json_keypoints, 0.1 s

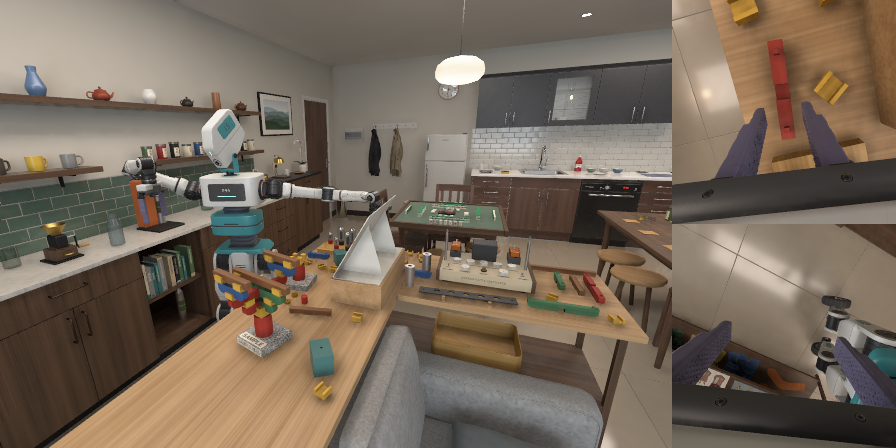R 370 -270 285, 0 0 -100, -100 0 0, 128. L 115 838 64, 8 19 -98, 91 -41 0, 44. Base. Camera 1797 740 660, -96 -9 -28, -8 100 -3
{"right": {"points": [370.3, -270.5, 404.8, 444.2, -270.7, 284.7, 296.2, -270.1, 284.9]}, "left": {"points": [104.9, 814.5, 181.8, 144.3, 824.5, 64.4, 85.5, 850.6, 64.5]}, "base": [0.0, 0.0, 0.000]}

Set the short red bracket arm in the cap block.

{"left": {"points": [104.7, 814.6, 160.3, 144.3, 824.6, 43.0, 85.6, 850.8, 43.0]}}
